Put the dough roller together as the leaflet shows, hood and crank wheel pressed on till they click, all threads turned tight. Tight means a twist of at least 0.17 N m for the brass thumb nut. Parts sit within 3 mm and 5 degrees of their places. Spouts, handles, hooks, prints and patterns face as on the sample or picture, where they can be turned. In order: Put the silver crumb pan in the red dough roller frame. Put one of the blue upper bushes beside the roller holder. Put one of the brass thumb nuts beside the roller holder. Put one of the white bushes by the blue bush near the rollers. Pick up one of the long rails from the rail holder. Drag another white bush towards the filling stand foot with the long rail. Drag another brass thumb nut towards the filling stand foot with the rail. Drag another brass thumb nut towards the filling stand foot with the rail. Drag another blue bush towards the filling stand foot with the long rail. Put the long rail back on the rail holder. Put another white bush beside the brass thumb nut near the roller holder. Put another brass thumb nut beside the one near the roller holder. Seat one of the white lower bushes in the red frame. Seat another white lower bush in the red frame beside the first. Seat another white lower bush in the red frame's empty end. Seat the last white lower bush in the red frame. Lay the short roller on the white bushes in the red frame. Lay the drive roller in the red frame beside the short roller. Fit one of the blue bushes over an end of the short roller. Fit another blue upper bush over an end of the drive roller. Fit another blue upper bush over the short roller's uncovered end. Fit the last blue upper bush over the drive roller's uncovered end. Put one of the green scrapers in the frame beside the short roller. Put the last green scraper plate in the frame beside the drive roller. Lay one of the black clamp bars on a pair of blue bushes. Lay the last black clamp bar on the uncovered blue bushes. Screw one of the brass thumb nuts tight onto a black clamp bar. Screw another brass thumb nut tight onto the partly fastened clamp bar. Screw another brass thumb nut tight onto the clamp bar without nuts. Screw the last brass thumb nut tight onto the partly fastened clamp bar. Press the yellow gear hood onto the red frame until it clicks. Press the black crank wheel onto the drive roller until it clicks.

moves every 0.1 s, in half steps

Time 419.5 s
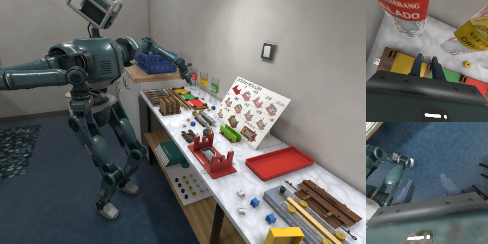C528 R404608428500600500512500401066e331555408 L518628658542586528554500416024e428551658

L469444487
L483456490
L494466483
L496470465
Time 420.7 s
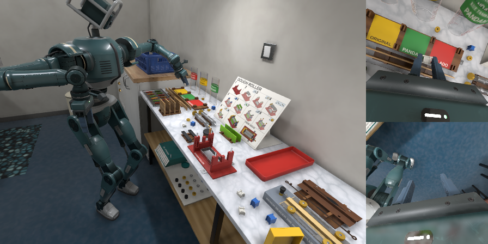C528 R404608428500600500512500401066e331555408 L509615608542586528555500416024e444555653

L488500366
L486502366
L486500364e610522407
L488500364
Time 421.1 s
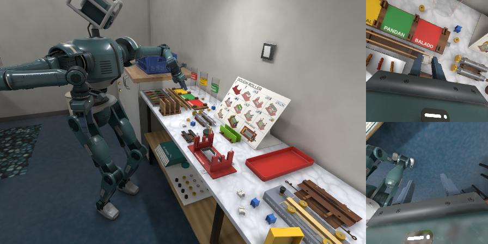C528 R404608428500600500512500401066e331555408 L506615580542586528555500416024e467561637

L488500364498500500500
L486502364
L486500364e568490366
L486502364e557460361
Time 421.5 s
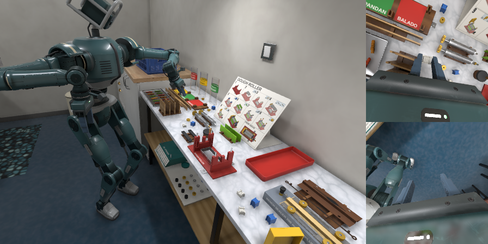C528 R404608428500600500512500401066e331555408 L504615551542586528555500416024e485563611

L487512374e540450367
L489528390e522472382
L492554419e509506410
L495576449
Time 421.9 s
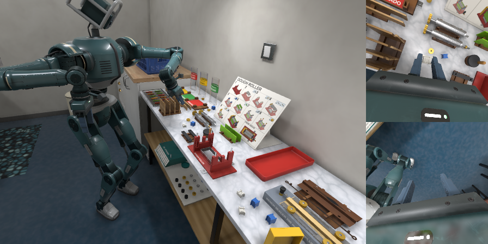C528 R404608428500600500512500401066e331555408 L502621528542586528555500417024e490557586

L497588476
L499584492
L500564498
L500542502
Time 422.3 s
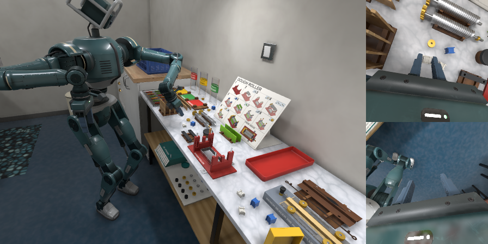C528 R404608428500600500512500401066e331555408 L501637525542586527555500416024e489566580

L500518502
hold
L500500500
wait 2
L500508500
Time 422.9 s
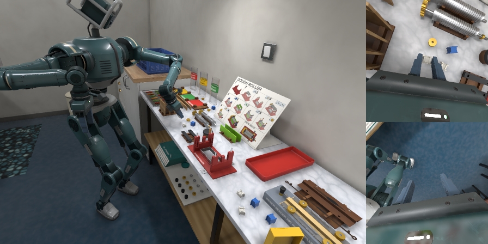C528 R404608428500600500512500401066e331555408 L501640525542586527555500416024e489567580

L500518500
L500530498
L500534498498500498500
L500530498
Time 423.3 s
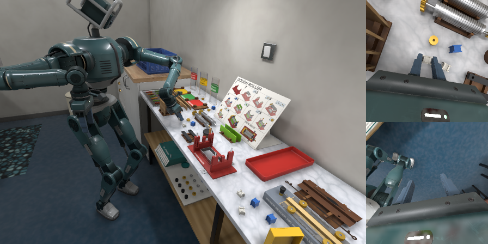C528 R404608428500600500512500401066e331555408 L501645525543586527555499416024e489570579

L500522500
L500516500
L500512500
L500508500
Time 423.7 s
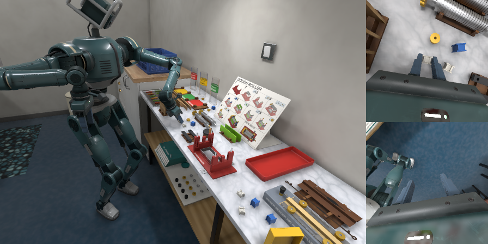C528 R403608428500600500512500401066e331555408 L501648525543586527555499416024e488572579

hold
hold
L500508500498500500513
hold
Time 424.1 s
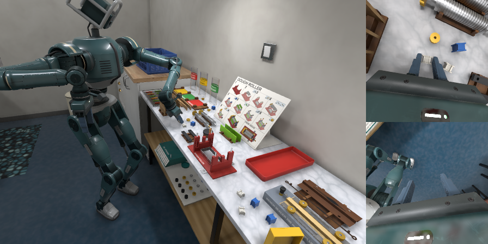C528 R403608428500600500512500401066e331555408 L502648524544586526554498416032e488572579

hold
L497506506502500502500
L495500506
L490490501
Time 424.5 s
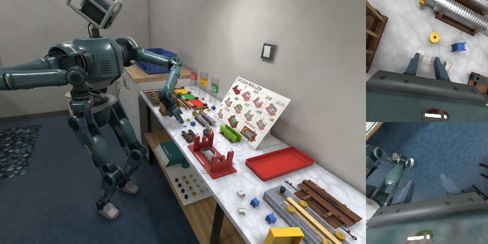C528 R404608428500600500512500401066e331555408 L501648525543586527554499416037e488572578

L484468494
L479440486
L479414488
L489392493
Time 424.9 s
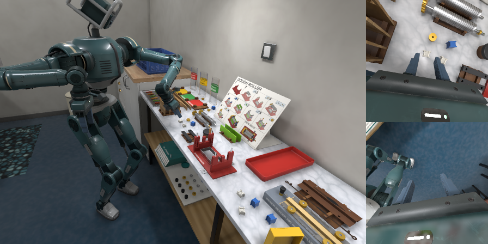C528 R404608428500600500512500401066e331555408 L497634523543586526554498416037e489567578

L503390512500500500500
L515408534
L528436563
L543462593
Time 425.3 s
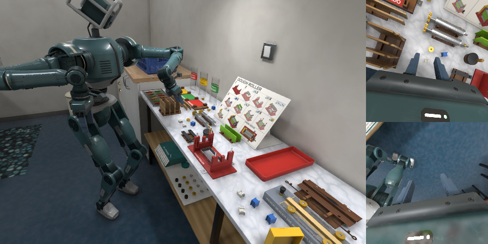C528 R404608428500600500512500401066e331555408 L501617532543586526554498416037e490556588

L553484614
L557496625
L557500627502502500500
L557500625
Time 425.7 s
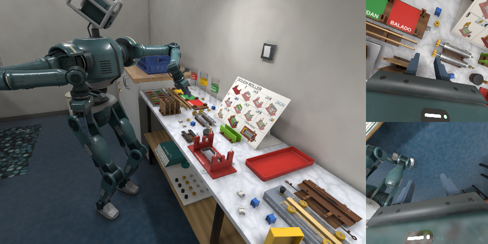C528 R404608428500600500512500401066e331555408 L513616558543586526554499416037e484554614

L555500624
L555500626
L555500626
L555500624
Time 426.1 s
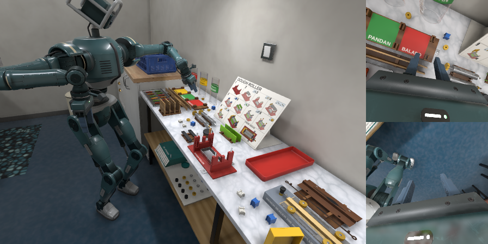C528 R404608428500600500512500401066e331555408 L524616584543586526554499416037e470554634

L557500625
L557500627
L554504622502502502500
L551514614
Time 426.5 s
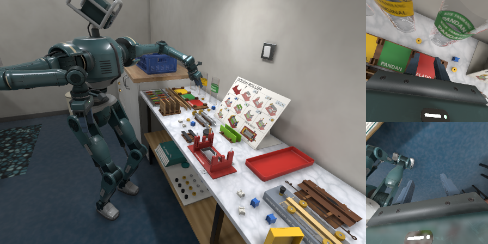C528 R403608428500600500512500401066e331555408 L536616610542587526553500415037e459555645

L541530591
L528548561
L515556532
L507550513
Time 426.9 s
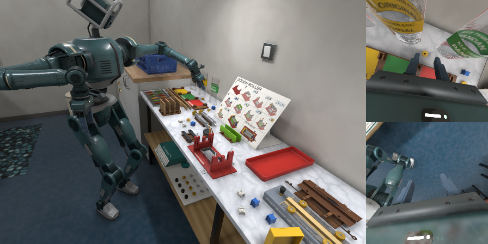C528 R404608428500600500512500401066e331555408 L541626622542587526553500415037e457557646

L502550502
L502562500e519506488
L506562503e522504484
L508546503
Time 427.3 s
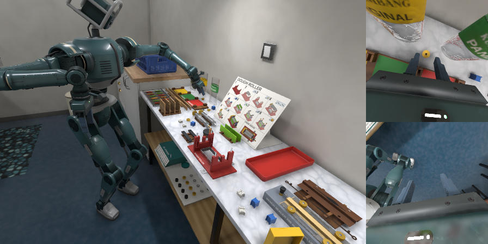C528 R404608428500600500512500401066e331555408 L542638622542587527553500415037e461558643

L504526502
L502512502
hold
hold
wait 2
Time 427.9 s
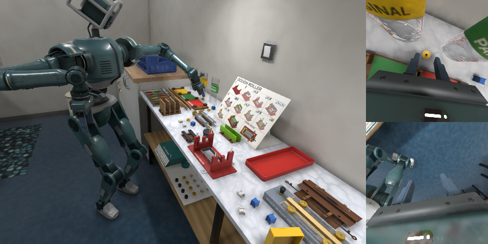C528 R404608428500600500512500401066e331555408 L543641623542587526553500415037e462559642

L502508502
L503518506
L509528509500502500500
L513532509
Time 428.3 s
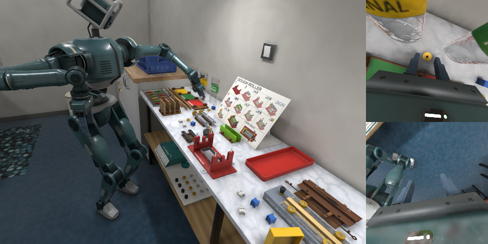C528 R404608428500600500512500401066e331555408 L544645624542587526552500415037e463559641

L513528507
L509522507
L506512505
hold
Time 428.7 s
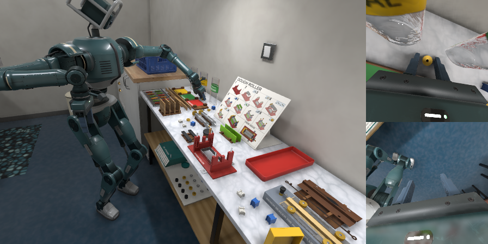C528 R404608428500600500512500401066e331555408 L546649625542587526552500415037e465561639

hold
L500500500500500500463
hold
hold
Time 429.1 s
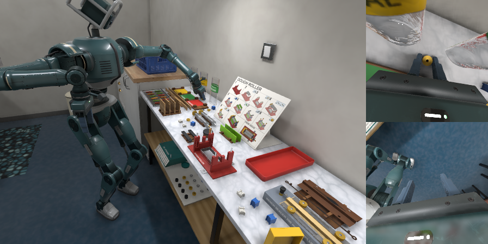C528 R404608428500600500512500401066e331555408 L546649625542587526552500415023e465561639

hold
hold
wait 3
L498488498
L494472495
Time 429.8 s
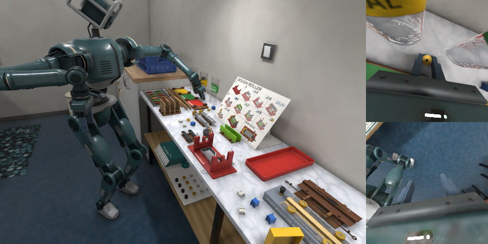C528 R404608428500600500512500401066e331555408 L546647625542587526552500415022e465561639

L485452490
L473436485
L462428480
L454426477
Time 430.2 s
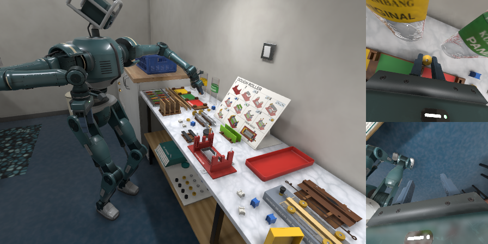C528 R404608428500600500512500401066e331555408 L539634621543587526552500415022e459558645

L452428479
L456432481
L471444487
L485456490
